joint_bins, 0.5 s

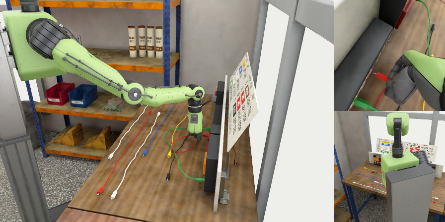R joints 44 13 42 -88 132, 627 -320 38, 44 25 -86, -64 -59 -49, 0, tips 17 39 106, 19 55 108, 6 45 63, -10 43 55. Torso joints 773. Base. Camera -91 -1157 697, 48 76 -44, 84 -54 0

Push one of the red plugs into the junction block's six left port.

138 130 107 139 124 0 128 128 128 128 128 128 128 128 128 128 128 128 128 128 128 128
